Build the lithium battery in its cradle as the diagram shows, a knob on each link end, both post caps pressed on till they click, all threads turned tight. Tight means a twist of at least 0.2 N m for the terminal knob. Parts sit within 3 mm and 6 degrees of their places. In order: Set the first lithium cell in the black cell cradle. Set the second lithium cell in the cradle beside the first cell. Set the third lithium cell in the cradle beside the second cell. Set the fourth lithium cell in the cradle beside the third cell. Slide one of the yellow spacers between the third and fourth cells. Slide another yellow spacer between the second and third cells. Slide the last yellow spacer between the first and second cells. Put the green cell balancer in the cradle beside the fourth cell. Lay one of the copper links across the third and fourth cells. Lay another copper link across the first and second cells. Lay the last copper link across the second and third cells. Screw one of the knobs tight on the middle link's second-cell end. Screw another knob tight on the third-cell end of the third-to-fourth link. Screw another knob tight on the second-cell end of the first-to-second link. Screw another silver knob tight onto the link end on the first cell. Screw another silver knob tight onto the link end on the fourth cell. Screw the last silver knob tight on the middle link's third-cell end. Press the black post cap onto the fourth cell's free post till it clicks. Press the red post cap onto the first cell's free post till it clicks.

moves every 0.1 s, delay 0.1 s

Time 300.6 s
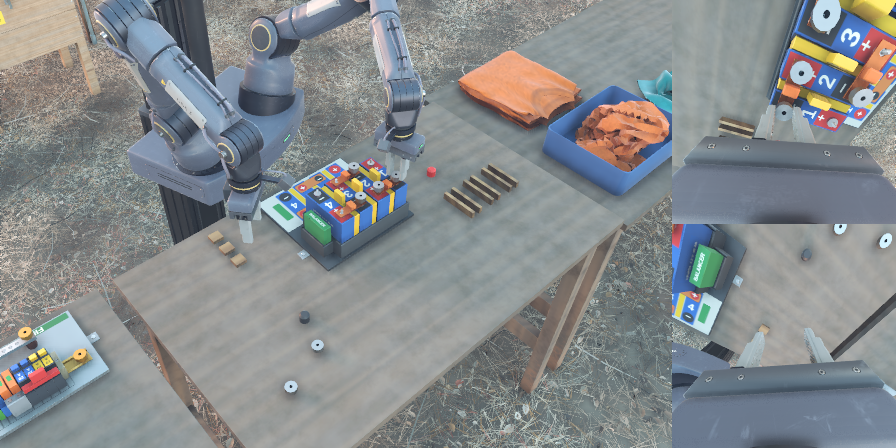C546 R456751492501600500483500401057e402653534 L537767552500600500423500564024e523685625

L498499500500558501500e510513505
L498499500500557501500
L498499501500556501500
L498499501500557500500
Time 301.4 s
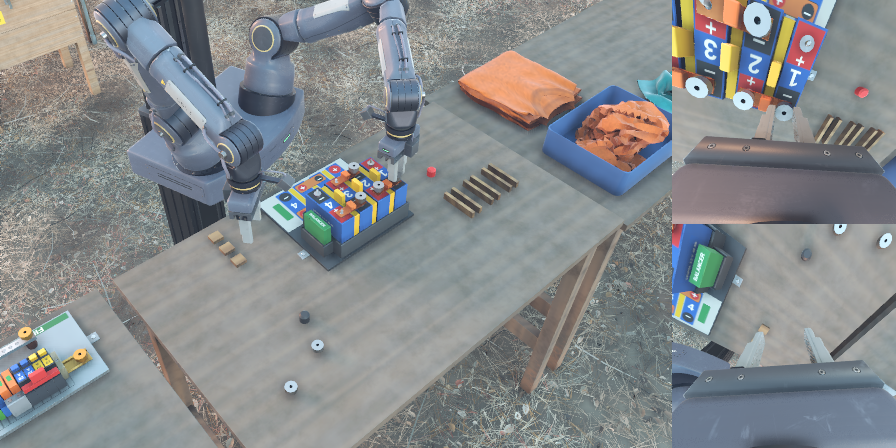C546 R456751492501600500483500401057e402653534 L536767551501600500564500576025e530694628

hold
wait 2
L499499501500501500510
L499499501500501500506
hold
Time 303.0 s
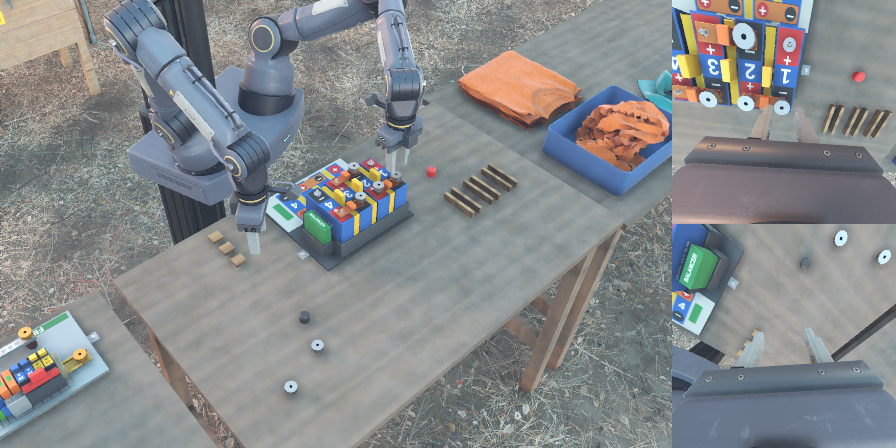C546 R460757486500600501493501400057e409655528 L536760554500600500571500571032e529690632

R527532467499482500494 L502493543500463501506e494481537
R527532467499482500500 L501496542500463501500e492483536
R527532467499482499497 L501496543500463500500e489481534
R527532466500482499500 L501496543500463500500
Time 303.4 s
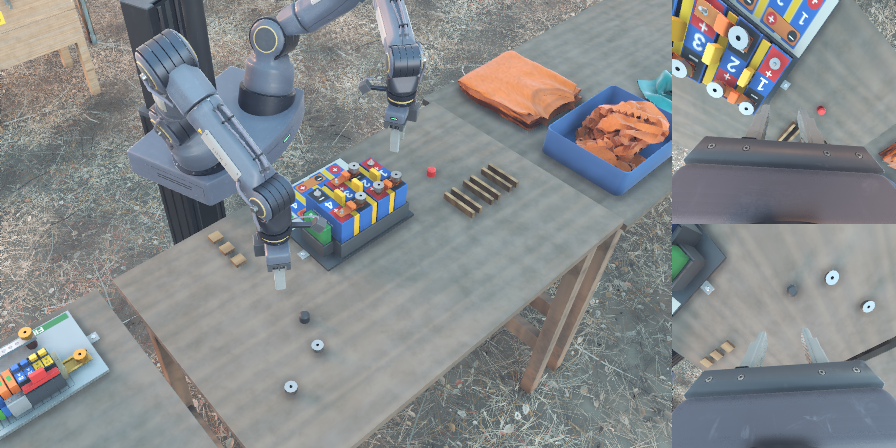C546 R472770472500600500519500402049e424666514 L537757571500600500526500596040e526681647

R527532466500482500497 L501496543500463500505
R527532467499482500500 L502496543500463501500
R526530469499482499500 L502496543500462501500
R520523475499486499500 L502496543501463500500
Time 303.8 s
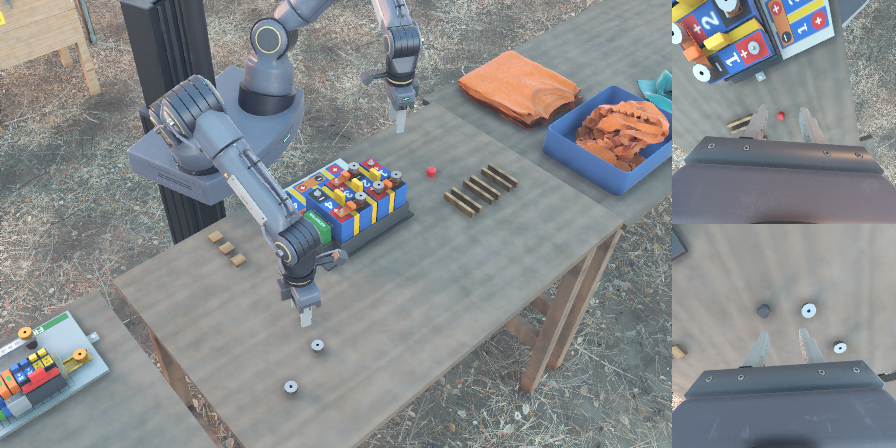C546 R483784458499600501544501410043e435682502 L538755589500600499473501596045e518672661

R514516483499490500500 L501496542501464500505
R507509491 L501496543500463500500
R502506498 L501496543500462500500
L501496543500463500500
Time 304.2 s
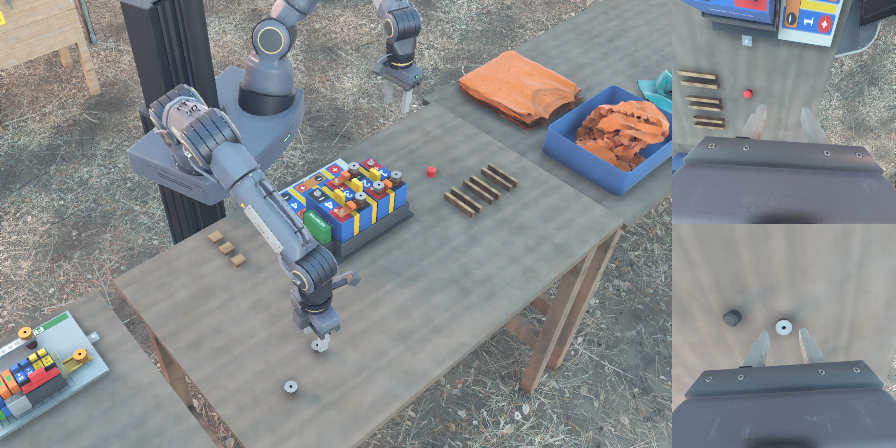C546 R490793450499600501557501418043e441694497 L539754606501600500427500568050e507664671

L502496543500463500505
L502496543500463501500
L502496542500464501500
L501497542500464500500
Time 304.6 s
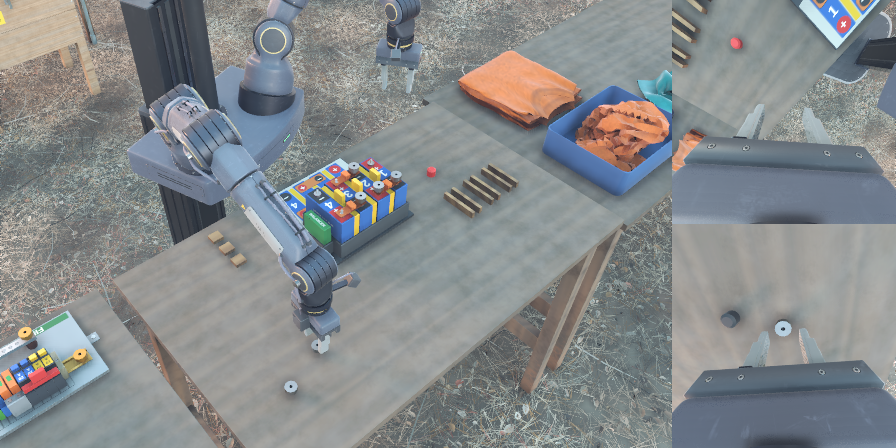C546 R490793450500600500557500418043e441694497 L540752624500600500402500521055e494658677

L501497540500465500503
L501497532500472500500
L501498524501480500500
L500499512501490500500
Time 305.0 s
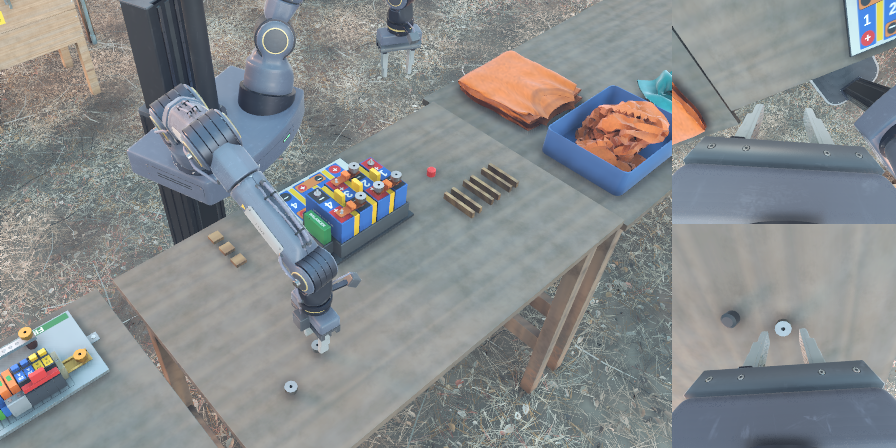C546 R490793450500600500557500418043e441694497 L541751640500600499404500473058e484655679

L499499504
L499499501500500500500
hold
R499500500
R500502501500505499500
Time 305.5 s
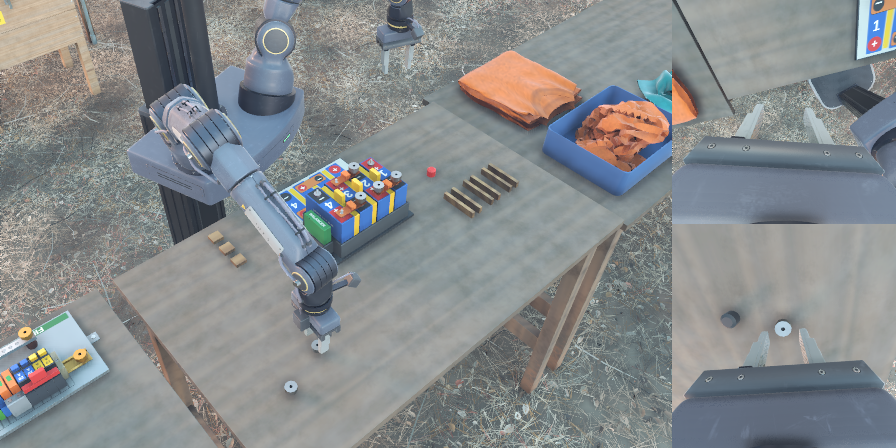C546 R490793450500600500557500418043e441694497 L541751643500600500407500464058e483654679

R500504501500510499500
R500505502500515500500
R500507502500516500500
R500511502500512500500
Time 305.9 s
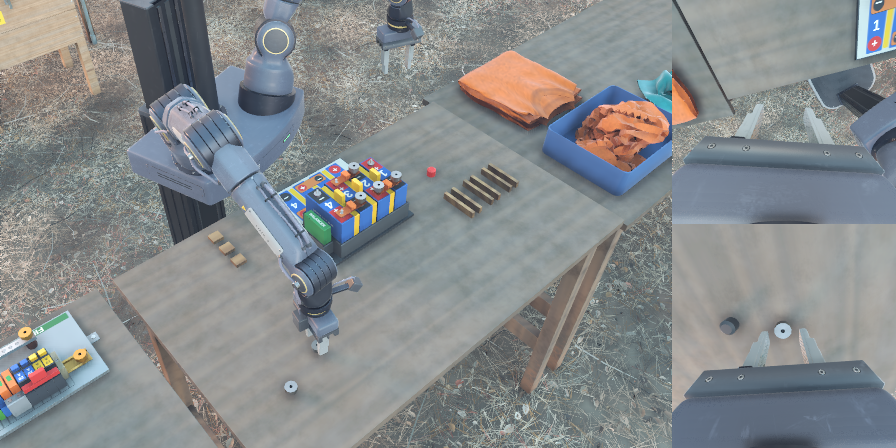C546 R490795450500600500546500411043e442695497 L541751643500600500407500464058e483654679

R500513502500506500500
R500508501
hold
R499500500
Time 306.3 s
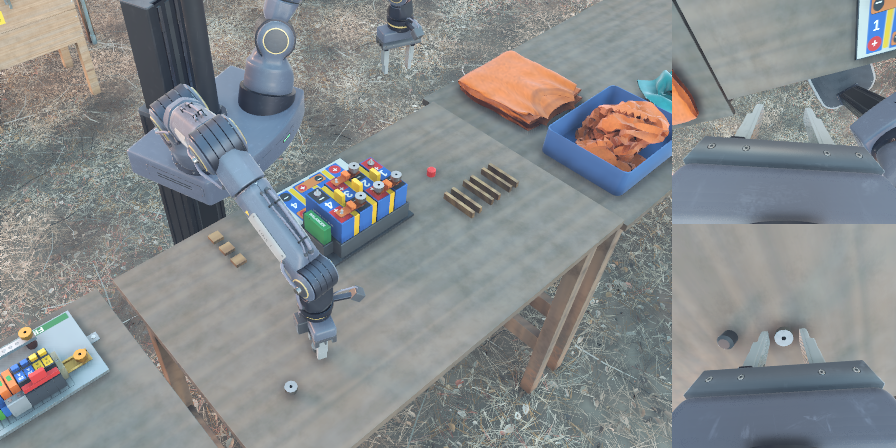C546 R490799450500600500536500407043e443697496 L541751642500600500407500464058e483654679

R499500501499500500460
R499499501500500500460
R499498501500500500460
hold
